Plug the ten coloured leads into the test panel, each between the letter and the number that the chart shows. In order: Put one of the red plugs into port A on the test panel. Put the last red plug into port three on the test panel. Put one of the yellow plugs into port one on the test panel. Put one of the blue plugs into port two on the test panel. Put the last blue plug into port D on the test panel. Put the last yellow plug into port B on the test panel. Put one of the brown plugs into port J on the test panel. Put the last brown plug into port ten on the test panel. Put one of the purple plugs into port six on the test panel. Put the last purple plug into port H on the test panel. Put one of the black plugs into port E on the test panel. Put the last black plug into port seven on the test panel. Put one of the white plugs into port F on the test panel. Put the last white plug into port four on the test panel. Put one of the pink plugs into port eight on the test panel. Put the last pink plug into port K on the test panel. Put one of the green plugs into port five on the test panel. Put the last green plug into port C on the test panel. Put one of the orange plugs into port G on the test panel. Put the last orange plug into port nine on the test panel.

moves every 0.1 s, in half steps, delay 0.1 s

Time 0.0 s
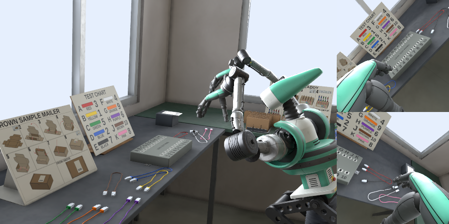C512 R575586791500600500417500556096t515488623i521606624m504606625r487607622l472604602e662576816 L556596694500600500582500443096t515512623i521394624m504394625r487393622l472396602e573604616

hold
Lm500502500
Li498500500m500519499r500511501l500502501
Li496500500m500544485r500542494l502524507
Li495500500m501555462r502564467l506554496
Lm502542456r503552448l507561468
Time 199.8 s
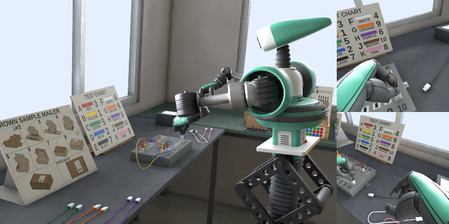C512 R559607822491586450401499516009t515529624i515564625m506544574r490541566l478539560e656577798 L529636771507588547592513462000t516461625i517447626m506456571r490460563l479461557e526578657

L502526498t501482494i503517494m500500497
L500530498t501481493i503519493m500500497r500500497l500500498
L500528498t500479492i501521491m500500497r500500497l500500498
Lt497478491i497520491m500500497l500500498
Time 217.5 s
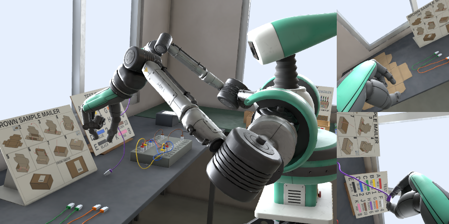C512 R470553678497568573400494501001t513535624i516558626m507544564r490542558l479541553e568563651 L465568494502599514595503469009t515470624i516436625m506456574r490460566l479461560e535554416

R498500488 B501493500
R498498484 B502493500
R498500484 B502492500
R496500483 B502492500
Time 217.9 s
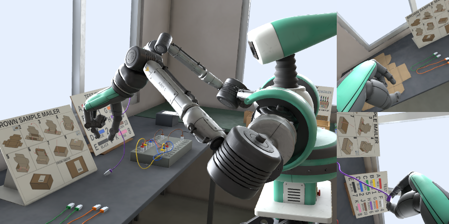C512 R470553678497568573400494501001t513535624i516558626m507544564r490542558l479541553e567563653 L466568497502599514595503469009t515470624i516436625m506456574r490460566l479461560e535554419

R496500483 B502491500
R498498482 B502491500
R497498479 B502489500
R498500480 B502489500
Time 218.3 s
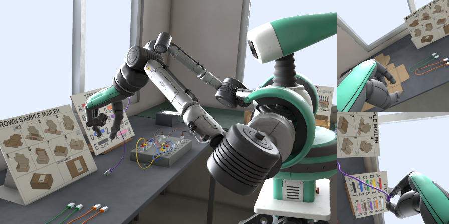C512 R470553678497568573400494501001t513535624i516558626m507544564r490542558l479541553e566564656 L466568500502599514595503469009t515470624i516436625m506456574r490460566l479461560e536554422

R497500477 B503489500
R497500477 B503489500
R495498475 B503488500
R495500475 B502488500
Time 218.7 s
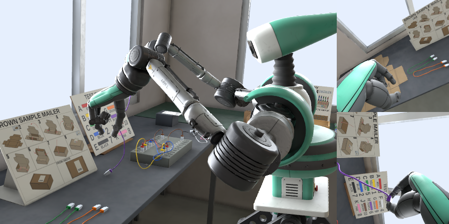C512 R470553678497568573400494501001t513535624i516558626m507544564r490542558l479541553e565564660 L467568506502599514595503469009t515470624i516436625m506456574r490460566l479461560e536554427

R497500473 B502487500
R497500473 B503487500
R497498473e494494497 B503486500
R493500473 B503486500
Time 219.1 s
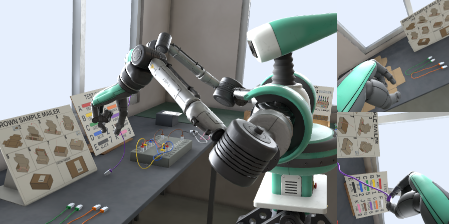C512 R470553678496568573400494501001t513535624i516558626m507544564r490542558l479541553e564564664 L468568511502599514595503469009t515470624i516436625m506456574r490460566l479461560e537554432

R494500471 B503485500
R496498469 B504486500
R496498469 B503485500
R496500469 B503485500
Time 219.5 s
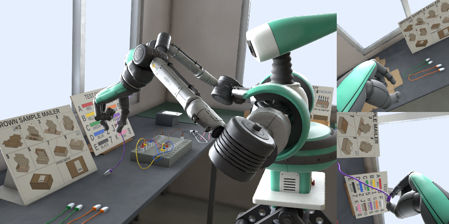C512 R470553678497568573400494501001t513535624i516558626m507544564r490542558l479541553e563563669 L468568517502599514595503469009t515470624i516436625m506456574r490460566l479461560e538554438

R496500467 B503484500
R496500467 B504484500
R494500467 B504483500
R494500467 B504483500
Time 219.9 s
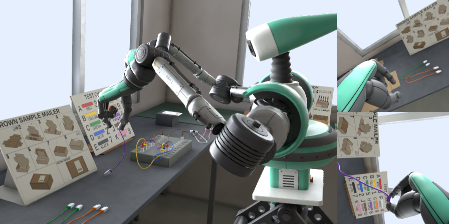C512 R470553678497568573400494501001t513535624i516558626m507544564r490542558l479541553e562563673 L469568524502599514595503469009t515470624i516436625m506456574r490460566l479461560e539554444

R494500467 B503483500
R494498465 B503483500
R497498463 B504483500
R497498463 B504483500
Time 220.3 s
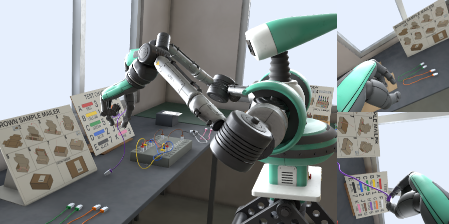C512 R470554678497568573400494501001t513535624i516558626m507544564r490542558l479541553e560563678 L470568530502599514595503469009t515470624i516436625m506456574r490460566l479461560e540554451

R492500465 B504483500
R492500465 B504482500
R495500463 B504482500
R494500465 B504482500
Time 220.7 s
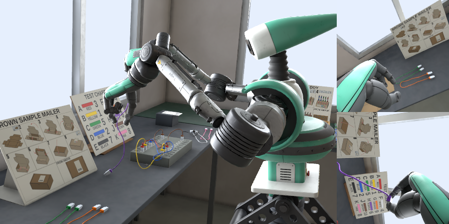C512 R469553678497568573400494501001t513535624i516558626m507544564r490542558l479541553e557563682 L471568538502599514595503469009t515470624i516436625m506456574r490460566l479461560e541554459

R495498463 B504482499
R495498463 B504481499
R495500463 B504481500
R495500463 B504482501
